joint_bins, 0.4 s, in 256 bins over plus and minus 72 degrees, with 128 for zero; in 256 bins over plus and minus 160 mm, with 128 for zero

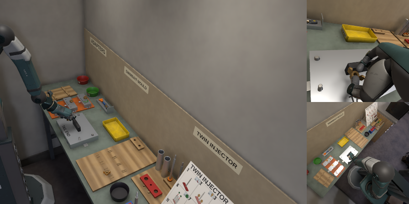R joints 103 29 140 -30 28, -13 -432 78, 25 -19 -95, -58 -82 1, 5, tips 18 32 106, 19 60 108, 6 45 62. Torso joints 628. Base. Camera -1235 -269 1069, 70 -43 -57, -45 -89 12

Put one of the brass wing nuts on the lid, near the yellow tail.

128 128 128 128 128 0 128 128 128 128 128 128 128 128 128 128 128 128 143
